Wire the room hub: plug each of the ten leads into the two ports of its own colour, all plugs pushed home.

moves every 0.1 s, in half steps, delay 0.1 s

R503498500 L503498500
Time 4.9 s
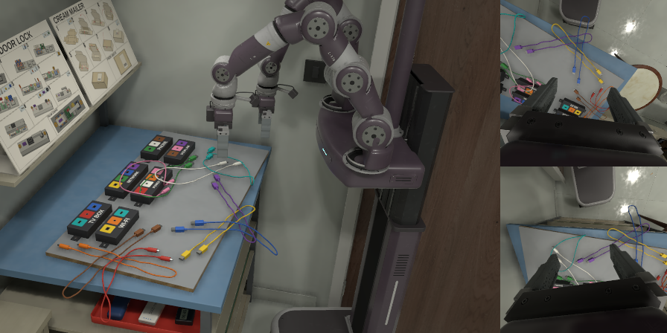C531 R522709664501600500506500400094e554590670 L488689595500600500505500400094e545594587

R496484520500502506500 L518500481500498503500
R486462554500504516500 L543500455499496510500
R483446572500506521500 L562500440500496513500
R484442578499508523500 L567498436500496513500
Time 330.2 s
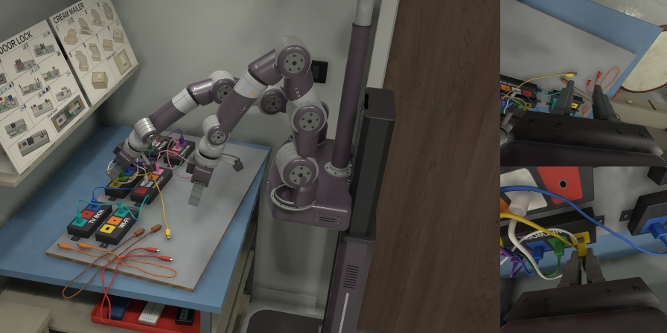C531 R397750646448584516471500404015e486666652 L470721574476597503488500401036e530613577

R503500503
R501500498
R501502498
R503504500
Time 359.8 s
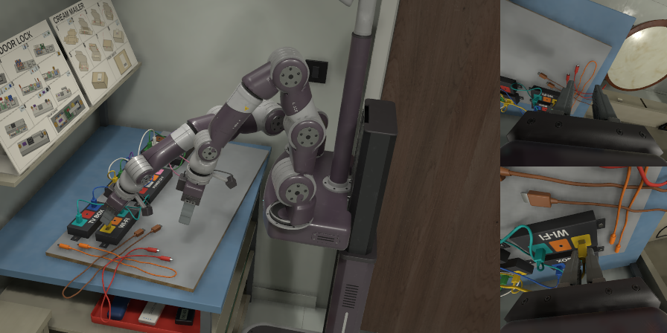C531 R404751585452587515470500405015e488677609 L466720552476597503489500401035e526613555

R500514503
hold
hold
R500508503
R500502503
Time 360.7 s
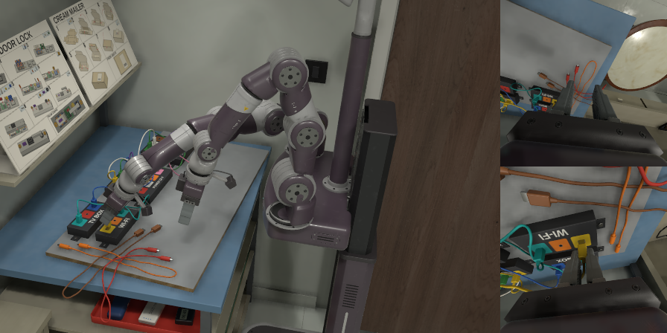C531 R404751585453587515470500405015e488677609 L465721552476597503489500401035e526613555

hold
hold
hold
R500496503
R499496502
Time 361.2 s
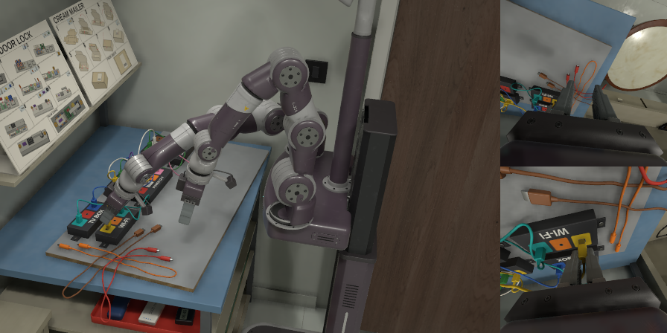C531 R404751585453587515470500405015e488676609 L466720552476597503489500401035e526613555

R499500502
R500502503
R502504501
R502504501
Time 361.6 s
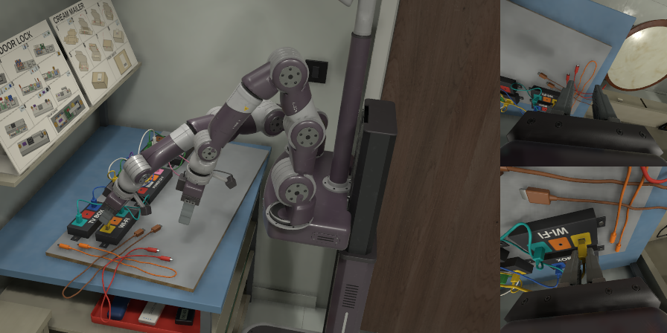C531 R403751585453587515470500405015e487678609 L466720552476597503489500401035e526613555

R502504501
R504504501
hold
hold
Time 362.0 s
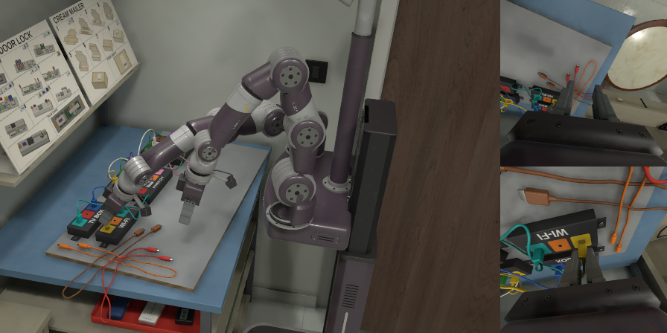C531 R403752585452587515470500405015e487678609 L466720552476597503489500401035e526613555

R504510501
R506520502
R510528503498500496500
R513536506498500493500
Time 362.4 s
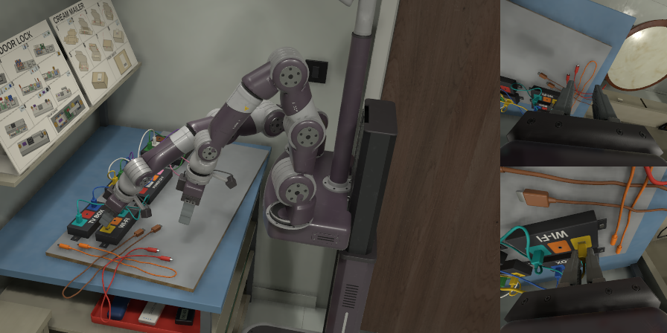C531 R403753585452586515470500405015e487679609 L466720552476597503489500401035e526613555

R516540506499500492500
R516538506
R516536506
R515534504
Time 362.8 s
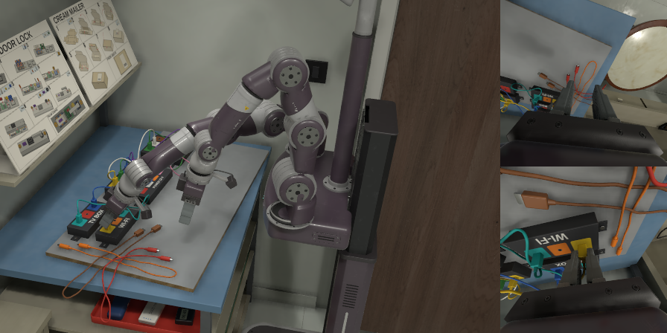C531 R403754585452586514470499405015e487680609 L466720552476597503489500401035e525613555

R512524505
R510516503500502494500
R510514503
hold
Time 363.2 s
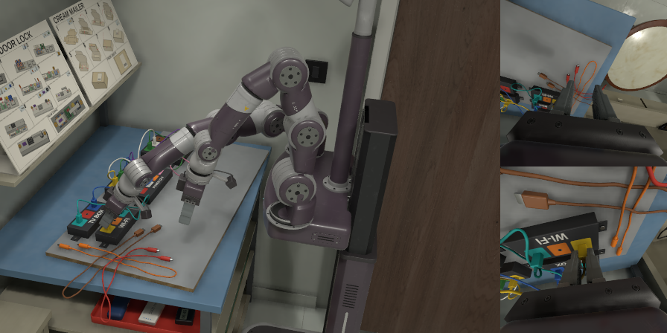C531 R403754585452587514470499405015e487680609 L466721552476597503489500401035e525613555

hold
R506506502501500498510
R504496501500500500509
R507480498
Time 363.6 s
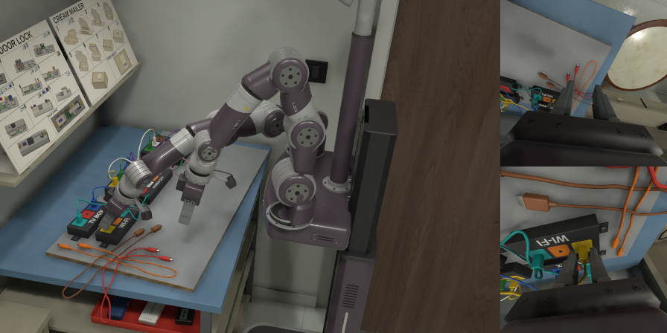C531 R403755585452587515470500405025e487680609 L466721552476597503489500401035e526613555

R518466497 L502498501500502500505
R531438495 L485508496500516500500
R541414495 L468518488500530497504
R550412509500500497500 L459520483500536494500
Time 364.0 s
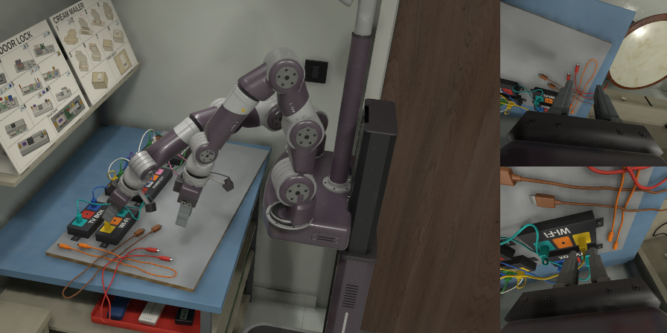C531 R408745584452586514470499405024e490671609 L463722551477597505480500402045e523613555

R558424531500500494512 L459522483497536495505
R567446557500500494500 L460520485495536496500
R571466577498500493500e539406544 L460520485497536497500e470514493
R573480583499500492500e516450527 L460520485497536497500e443526483
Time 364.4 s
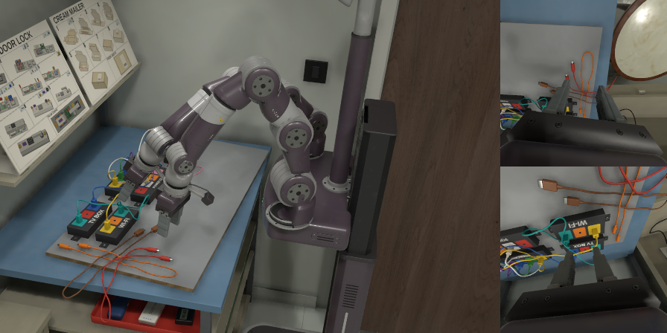C531 R420731592454588513471499404036e499648614 L453727547484598509454500411050e510617551

R574488586499502492500e538436548 L459520483497536495500e462512489
R572492588498500493500e519462527 L457524482495536496500e445528485
R574492589499500492500e541448551 L460522482497538497500
R574490589499500492500e543454552 L460522482497538497500
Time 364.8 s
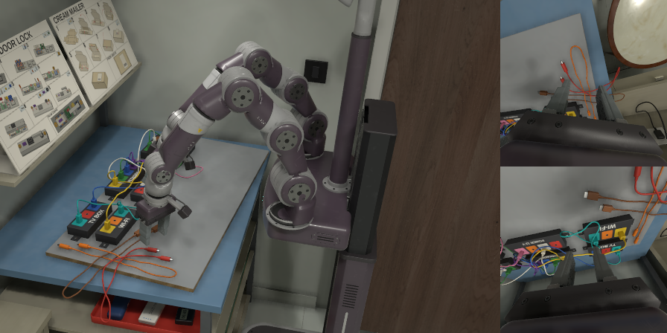C531 R435728610458590512471499404036e507633625 L444732543490599510431501427050e498624548

R572490588499500492500e544458550 L460520482494536498500
R572492588499500492500e542462546 L460520482493536499500
R572490588499500492500 L459520481494536500500
R571490586499502492500 L459520481496536499500
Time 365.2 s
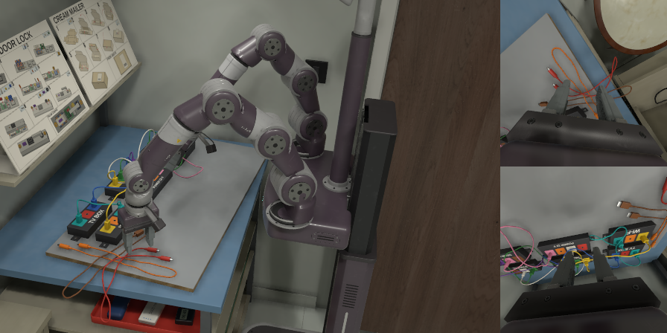C531 R451726629463592510472499404036e518623636 L435737539495599509413501450050e487630545

R571492586499502492500 L459520481494536498500
R571492586499500492500 L459520481493536499500
R572490588499500492500 L457522482493536502500
R572490588499500492500 L457520482493536502500
